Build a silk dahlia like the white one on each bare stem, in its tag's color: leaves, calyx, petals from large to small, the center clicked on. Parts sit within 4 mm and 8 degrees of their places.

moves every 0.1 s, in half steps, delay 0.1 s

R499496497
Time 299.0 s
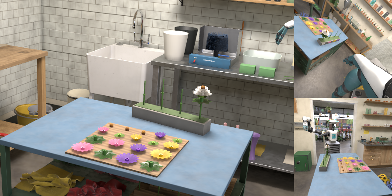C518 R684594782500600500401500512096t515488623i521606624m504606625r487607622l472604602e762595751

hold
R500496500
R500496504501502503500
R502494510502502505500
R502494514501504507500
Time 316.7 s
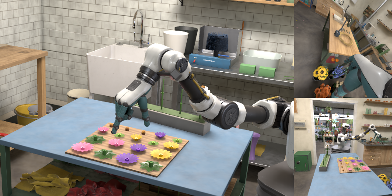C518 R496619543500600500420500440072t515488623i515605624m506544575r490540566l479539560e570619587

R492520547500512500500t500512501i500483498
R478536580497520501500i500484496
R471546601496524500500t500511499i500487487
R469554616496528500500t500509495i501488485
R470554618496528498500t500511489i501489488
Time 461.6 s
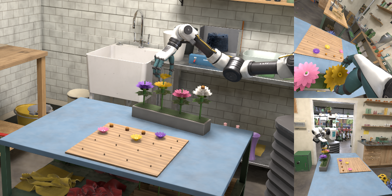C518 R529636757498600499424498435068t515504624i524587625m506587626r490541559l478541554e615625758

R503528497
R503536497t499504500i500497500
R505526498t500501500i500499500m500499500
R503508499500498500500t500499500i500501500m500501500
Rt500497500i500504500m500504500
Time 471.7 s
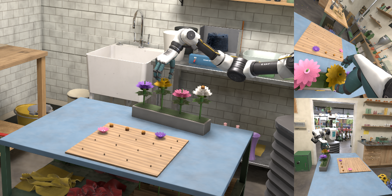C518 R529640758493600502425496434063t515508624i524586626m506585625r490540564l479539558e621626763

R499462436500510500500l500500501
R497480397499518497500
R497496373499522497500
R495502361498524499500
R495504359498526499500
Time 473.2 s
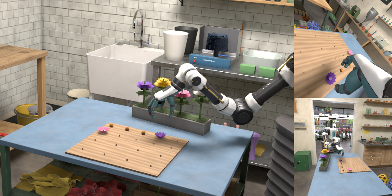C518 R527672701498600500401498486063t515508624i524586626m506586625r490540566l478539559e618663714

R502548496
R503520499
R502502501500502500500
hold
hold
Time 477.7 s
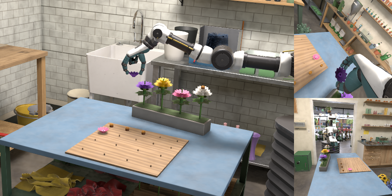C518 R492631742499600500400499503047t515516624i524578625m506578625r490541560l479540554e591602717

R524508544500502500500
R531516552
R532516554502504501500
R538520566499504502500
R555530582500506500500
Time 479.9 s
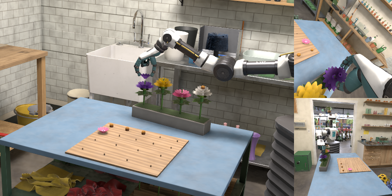C518 R506641771499600500400499508047t515516624i524578625m506578625r490541560l479540554e599619738

R505506494
R504508495
R505508498
R505508498
R505506498
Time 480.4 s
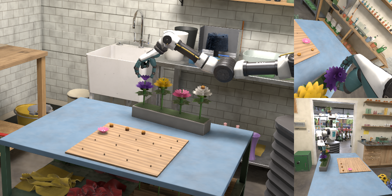C518 R506643770499600500400499508047t515516624i524578625m506578625r490541560l479540554e600621738

hold
hold
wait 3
R504494495
hold
hold
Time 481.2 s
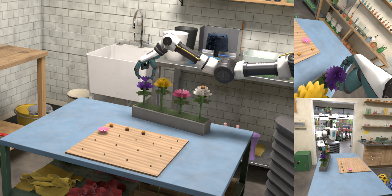C518 R506644770499600500400499508047t515516624i524578625m506578625r490541560l479540554e600622738

hold
R503504497
R505514498
R505518498
R504514500t501504500i500498500m500497500r500501499l500500499
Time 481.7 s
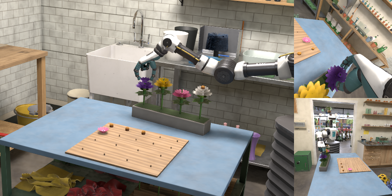C518 R506647770499600500400499508047t515516624i524578625m506578625r490541560l479540554e600623738

R503506497t500501500i500499500m500499500r500500499l500500499
R503500497500498500500t500499500i500501500m500501500r500499500l500500501
Rt500497500i500503500m500504500r500500501l500500501
Rt500495500i500506500m500506500
Rt500493500i500507500m500506500r500500502l500500502
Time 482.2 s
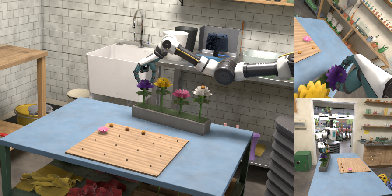C518 R506648770499600500400499507050t515514624i524579625m506579625r490541560l478540554e601624738

Rt500495500r500499504l501499503
Rr500499505
Rm500501500r500499503l501499503
R505484498r500500502
R505462498
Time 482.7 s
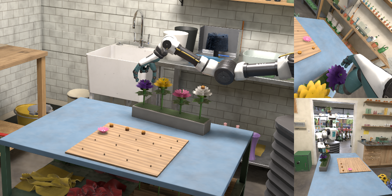C518 R506648770499600500400499507063t515508624i524586625m506585625r490540565l479539558e601624738

R496450480t500513500i500488500m500488500l500500501
R478452448499502502500r500500501
R458464415499504502500t500512500i500488500m500488500
R445472395502506501500t500509500
R447488385502506501500t500502500i500495500m500495500
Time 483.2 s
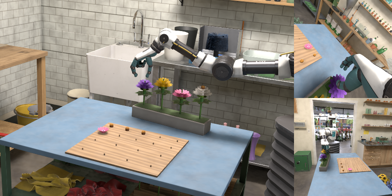C518 R500639759498600499400498509038t515520624i524573625m506573625r490540566l479539559e596617731

R455504378501506503500t500502500i500496500
R479524387501508503500i500499500m500499500
R506542401501508503500t501505499i499498499m500498499r500501498l500501498
R525560412499506502500t500501500i500499500m500499500r500500499l501500500
R539574419499506502500t500504499i499497499m500497499r500500498l500500499
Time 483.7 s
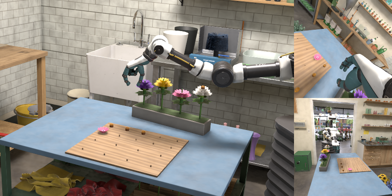C518 R493645731497600501401497515029t515525624i524569625m506569625r490540565l479539559e592620714

R549580421500506500500t500499500i500501500m500501500r500500501l500500501
R556590422500508500500t500504500i500499500m500499500r499500500l500500499
R551594427500508500500t500504500m500499500r500501498l500501498
R543602440500506500500r500500497l501500497
R532598455500504500500t500497501i500501501m500501501r500500501l500500501
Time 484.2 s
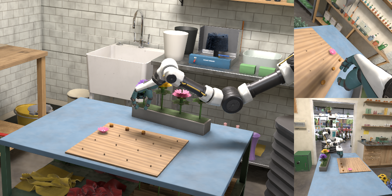C518 R505667713496600501402496521024t515529624i524567625m506567625r490541564l478540557e604648708

R521580474
R509556489499502502500i500501500l500500502
R503528497r500500501l500500501
hold
hold
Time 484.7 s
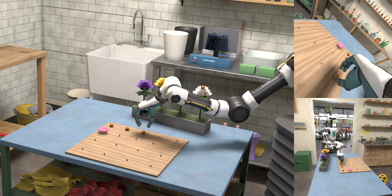C518 R508683708495600501403495523028t515525625i524568625m506568626r490540566l478539559e611658705

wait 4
R500496500
hold
hold
hold
R504508500
R506522501
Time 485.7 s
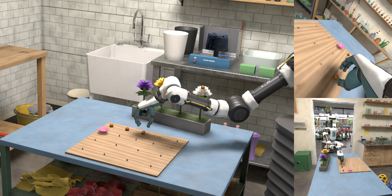C518 R507683708495600501403495523028t515525625i524568625m506568626r490540566l478539559e611657705

R506530501
R503526497
R502520496
R503516497t500507499i500496500m500494499
R503510499
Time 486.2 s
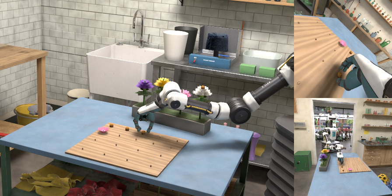C518 R508690708495600501403495523028t515525625i524568625m506568626r490540566l478539559e612659705

Rt500506500i500495500
Rt500503500i500495500m500496500
R503496499500498500500t500503500i500495500m500496500
Rt500504500i500495500m500496500
R503496499500502500500t500504500i500495500m500496500
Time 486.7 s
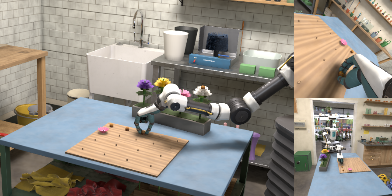C518 R508692708495600501403495523014t515532624i524561625m506561625r490540566l478539559e613660705

Rt500501500i500499500m501500500
Rt501509497i499496498m500497498r500500499l501500499
Rt501517494i498493497m499493496r500500497l501500497
Rt502521491i498491496m499490495
Rt502520492r500500497
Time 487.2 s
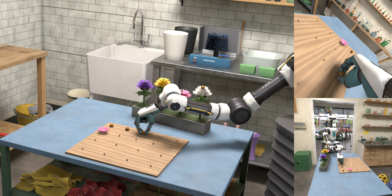C518 R508692708496600501403496524010t515534624i524559625m506559625r490540565l479539558e613659705

R503484499i498490496r500500497l501501498
R503466499m500490496l501501498
R502436501r500500497l500501498
R501410503r500500497l500500498
R494396513
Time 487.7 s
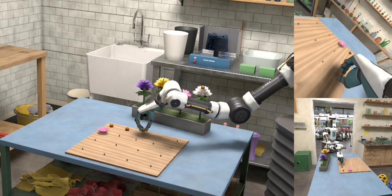C518 R508686708496600501403496523008t516535624i523559625m507559625r490540560l479540555e612658705

R483396527500498500500r500501498l500501498
R469398548501496498500
R457398566501492498500
R451396577500492500500t501519493i499490497r500501499l500501499
R449398582499492502500
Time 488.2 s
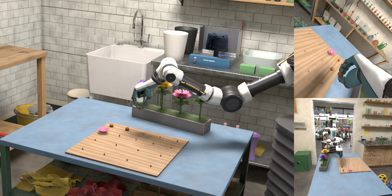C518 R502661717496600501402496521008t516535624i523559625m507559625r490541558l478541552e601644709

R460408587501492503500
R476418601502492501500r499501499
R501440613502492501500
R531470620499492502500
R554496622499494502500
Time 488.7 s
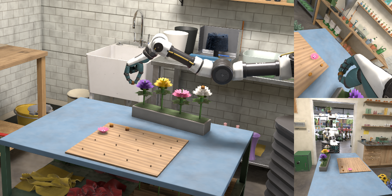C518 R493641742496600501401496514008t515535624i524558625m507559625r490542556l478542551e592616717

R566512616500494500500
R559512596502494501500
R548508568
R531504538500498500500
R516500514500498500500
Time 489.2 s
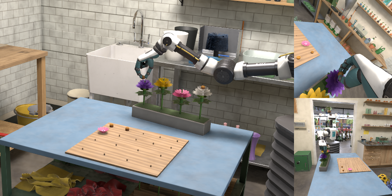C518 R504643767496600501400495509008t515535624i524558625m507559625r490542556l478542551e600623738

hold
R503496497
hold
hold
hold
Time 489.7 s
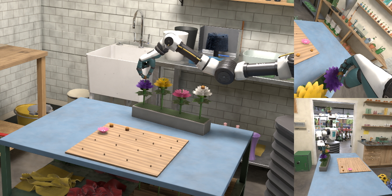C518 R506643770496600501400496507008t515535624i524558625m507559625r490542556l478542551e601624740

R505496498
hold
hold
R508500497497500501500
R508506497
R507508499497500501500
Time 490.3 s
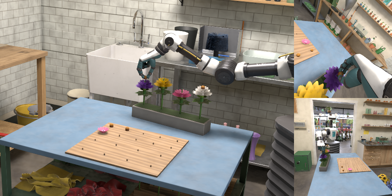C518 R507644770495600499400495508008t515535624i524558625m507559625r490542556l478542551e602624740

R505508498t503519493r500501499
R503506497
R503506497
hold
hold
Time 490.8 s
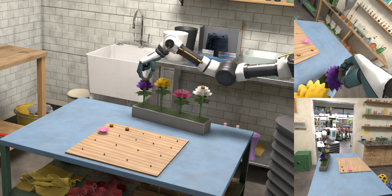C518 R507647771495600499400495508008t516535624i524558625m507559625r490543556l478542551e603626741

R505496498
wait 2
R505498498
R505502498t501514495i498493497m499492496
Rt500505499i499498499m500497499
R503498497500498500500t500499500i500501500m500501500
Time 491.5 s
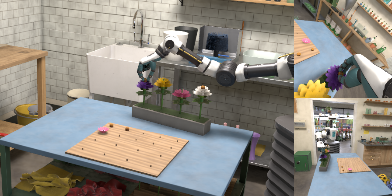C518 R507647771495600499400495508008t516535624i524558625m507559625r490543556l478542551e603627742

Rt500497500i500503500m500503500
Rt500495500i500505500m500505500
Rt500493500i500507500m500507500r500498504l501498503
Rt499495500r500499504l500499503
Ri500503500m500503500r500498507l500499504
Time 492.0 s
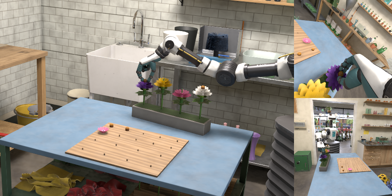C518 R507647770495600499400495507019t516530624i524564625m506564625r490542556l478542552e603626741

Ri499501500l500499502
Rt499497501m500501501r500500504l501498504
R505496498t499493501i499505501m500505501r500500502
R505486498t499479500i500519500m499519500r500500502l501499503
R504472500t499472499i500523499m499525499
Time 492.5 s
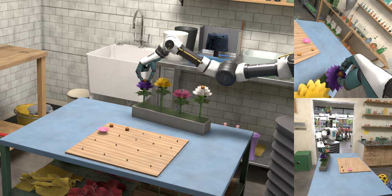C518 R507647770495600499400495507024t515528624i523567625m507567625r490541564l479539557e603626741

R505452498t500473499i500521499m499522499r500500502
R503436497t500493500i500506500m500506500l500500501
R504438495t500503501i500498501m501497501
R505452498t500507501m501494501
R505472498
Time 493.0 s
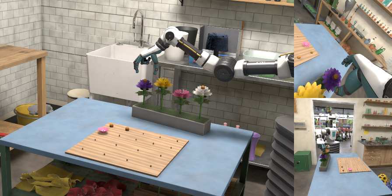C518 R507636770495600498400495507070t514504624i523589625m506589625r490541566l479539559e600620740

hold
hold
hold
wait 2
B498499501
B496497503
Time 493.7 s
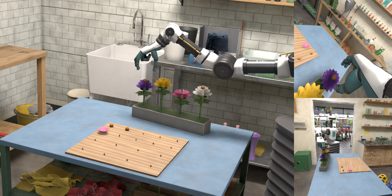C518 R507633770495600499400495507063t514508625i523586626m507586626r490541566l479539560e599618739

B493494504
B490492505
B487490507
B485488509
B483485510
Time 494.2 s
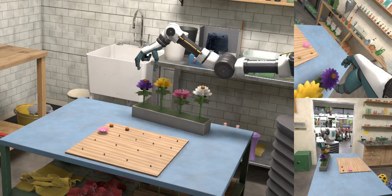C518 R508634772495600499400495505063t514508625i523586626m507586626r490541566l479539560e601618742

B481484511
B478482513
B476480515
B474478516
B472477516
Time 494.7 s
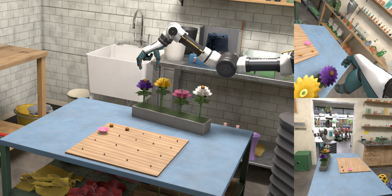C518 R510633775495600498400495501063t514508625i523586626m507586626r490541566l479539560e605618750

B470476517
B469475519
B467473520
B466471520
B465470521
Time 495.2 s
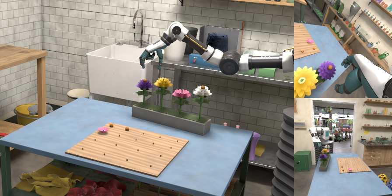C518 R513633780495600498400495495063t514508625i523586626m507586626r490541566l479539560e609618761

B464469522
B463469522
B462469522
B461468524
B460467524
